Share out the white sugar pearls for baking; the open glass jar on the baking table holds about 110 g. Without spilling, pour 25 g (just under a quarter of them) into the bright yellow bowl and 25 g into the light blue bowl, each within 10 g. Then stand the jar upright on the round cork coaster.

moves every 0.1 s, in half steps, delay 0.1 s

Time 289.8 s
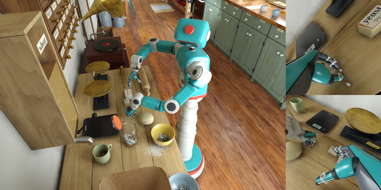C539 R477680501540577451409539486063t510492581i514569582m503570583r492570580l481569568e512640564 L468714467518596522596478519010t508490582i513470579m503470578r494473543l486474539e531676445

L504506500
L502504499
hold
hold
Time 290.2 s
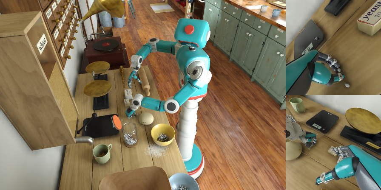C539 R477680501540577451409539486063t510492581i514569582m503570583r492570580l481569568e512640564 L468716467518596522596478519010t508490582i513470579m503470578r494473543l486474539e531676446

Lm500498501
Lm500497501
hold
Lt501496500
Lm500498502
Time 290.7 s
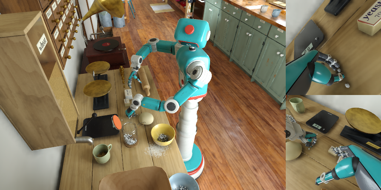C539 R477680501540577451409539486063t510492581i514569582m503570583r492570580l481569568e512640564 L468716467518596522596478519010t508490582i513470579m503469577r494473543l486474539e531676446

Lm500499501
L504500500t500498500
hold
Lm500500501
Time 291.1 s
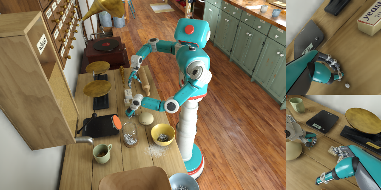C539 R477680501540577451409539486063t510492581i514569582m503570583r492570580l481569568e512640564 L468716467518596522596478519007t509486582i513470579m503469578r494473543l486474539e531676446

hold
Lt501500500m500501500
hold
Lt502499501m500499501
Lt503498500
hold
Lt502500500
Lt501501500m500498500
hold
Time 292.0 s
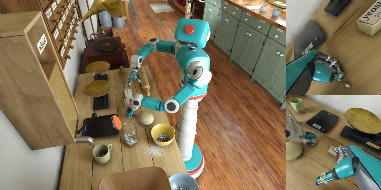C539 R477680501540577451409539486063t510492581i514569582m503570583r492570580l481569568e512640564 L468716467518596522596478519006t511486583i513470579m503470578r494473543l486474539e531676446

Lt501502500
hold
Lm500499501
Lm500500501
Lt499499500
Lt498499500m500501500
Lt498498500
Lt497498500
hold
Lt497499500
hold
Lt497500500
hold
Lt497501500
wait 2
Lt498501499
hold
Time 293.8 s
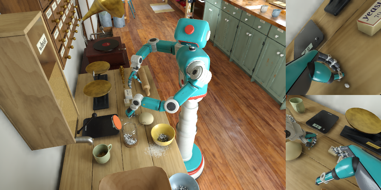C539 R477680501540577451409539486063t510492581i514569582m503570583r492570580l481569568e512640564 L468716467518596522596478519007t510487583i513470579m503470577r494473543l486474539e531676446

Lt499500499
Lt500498500
Lt501497500
L503498498
L503496498t502497500
L502494499t502497500
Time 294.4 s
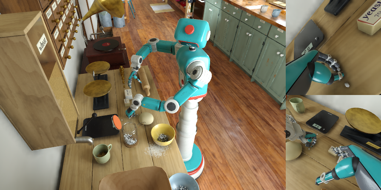C539 R477680501540577451409539486063t510492581i514569582m503570583r492570580l481569568e512640564 L468716467518596522596478519007t509487582i513470579m503471577r494473543l486474539e531676446

Lt501498500
Lt499500500
L504498500
hold
Lt499500500
L505484497
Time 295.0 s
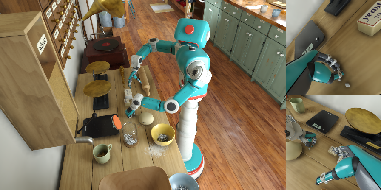C539 R477680501540577451409539486063t510492581i514569582m503570583r492570580l481569568e512640564 L468715467518596522596478519005t510485582i513470579m503471577r494473543l486474539e531676446

L505444490
L508408478499502503500
L509400459496510512500e497480452
L511406443491518520500e506478439
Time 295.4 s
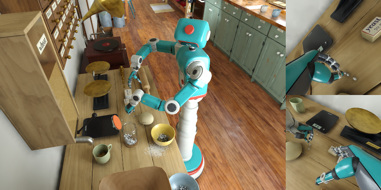C539 R477680501540577451409539486063t510492581i514569582m503570583r492570580l481569568e512640564 L469703464516596521596480518005t509485582i513470579m503471577r494473543l486474539e531675443

L510412434489522524500
L509414430489522524500
L510418427489520524500
L510426420489520524500
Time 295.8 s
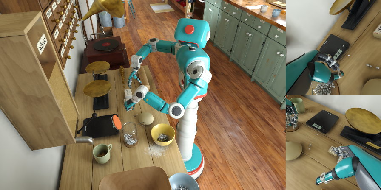C539 R477680501540577451409539486063t510492581i514569582m503570583r492570580l481569568e512640564 L470684450502599512600497503005t509485582i513470579m503471577r494473543l486474539e533670430

L511444410489522524500
L510464405489522524500
L510490408491518523500
L510510420493514519500
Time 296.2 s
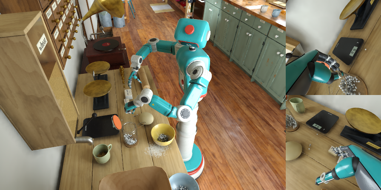C539 R477679501540577451409539486063t510492581i514569582m503570583r492570580l481569568e512640564 L471674431486599506598514488005t509485582i513470579m503471577r494473543l486474539e539665418

L509520440495510510500
L508518461
L505510482
hold
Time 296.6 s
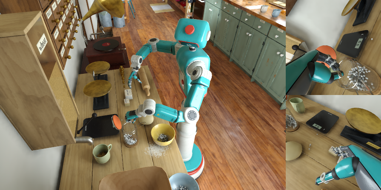C539 R477679501540578451409539486063t510492581i514569582m503570583r492570580l481569568e512640564 L472678419480598504596521482005t509485582i513470579m503471577r494473543l486474539e546665414

hold
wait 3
L502500503
hold
L502498503
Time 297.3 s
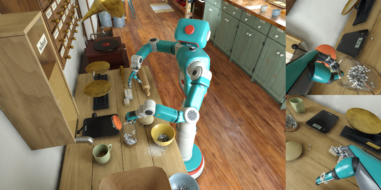C539 R477679501540578451409539486063t510492581i514569582m503570583r492570580l481569568e512640564 L471678419480598504596520482005t509485582i513470579m503471577r494473543l486474539e546665414

hold
L504498502
hold
Lt499506500
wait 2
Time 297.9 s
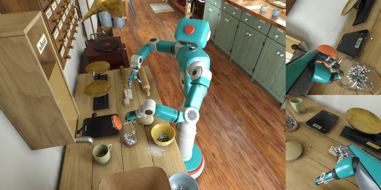C539 R477679501540578451409539486063t510492581i514569582m503570583r492570580l481569568e512640564 L472678420480598504596520482006t509486582i513470579m503471577r494473543l486474539e546665414

hold
hold
Lt500501500
hold
hold
